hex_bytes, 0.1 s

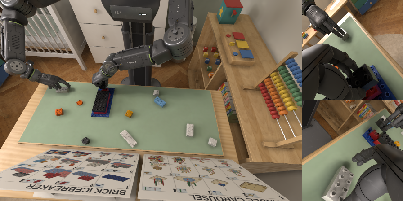R -503 649 469, 0 100 0, 99 0 11, 81, tips 12 -11 103, 19 89 104, 5 89 105, -8 34 55, -18 33 50. L -252 618 468, 0 100 0, 100 0 -2, 26, tips 12 -19 105, 20 -57 105, 5 -57 105, -8 -35 48, -18 -34 43. Base. Camera 700, 2 86 51, 100 -3 0

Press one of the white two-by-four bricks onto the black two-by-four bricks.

8008008008008008000008008008008008008008008008008008008008008008007FD7FF86A800800800DD9800800800800800800800800800800800800800800800800800800
